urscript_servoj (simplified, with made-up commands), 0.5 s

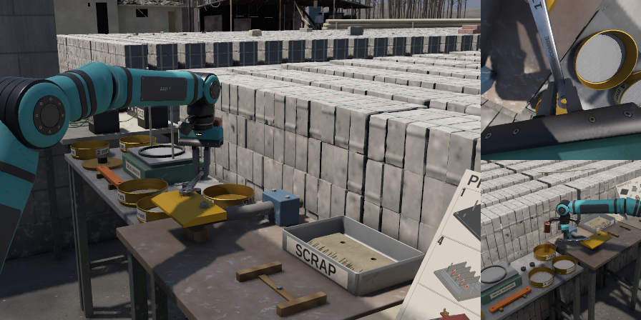R joints -36 25 71 1 84 -18, 749 497 110, -1 0 -100, -80 59 1, 16. Camera 251 -833 511, 40 88 -25, 91 -42 -1
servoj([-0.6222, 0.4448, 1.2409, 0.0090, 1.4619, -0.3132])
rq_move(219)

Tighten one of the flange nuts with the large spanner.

servoj([-0.5124, 0.4552, 1.2236, -0.0046, 1.4564, 0.1991])
rq_move(255)
